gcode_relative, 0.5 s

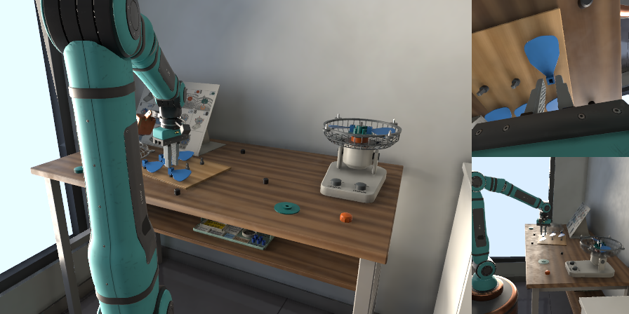R 548 71 59, 2 5 -100, -88 47 0, 19. Base. Camera -497 -293 441, 94 14 -32, 14 -99 0

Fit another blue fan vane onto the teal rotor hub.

G91 G1 X-0.5 Y-0.4 Z-4.8 A0.1 B-0.4 C0.0 S0.3
